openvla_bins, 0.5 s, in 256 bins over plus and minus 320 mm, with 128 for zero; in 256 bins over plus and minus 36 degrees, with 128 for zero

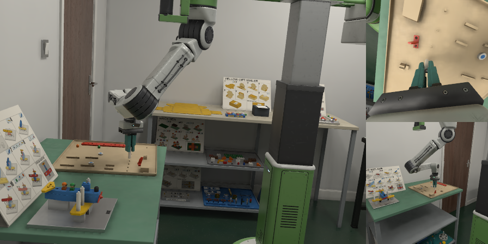R -231 116 1712, -7 98 19, -83 5 -56, 11. Base. Camera 528, 7 -98 -20

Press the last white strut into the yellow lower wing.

122 127 79 128 132 129 0 128 128 128
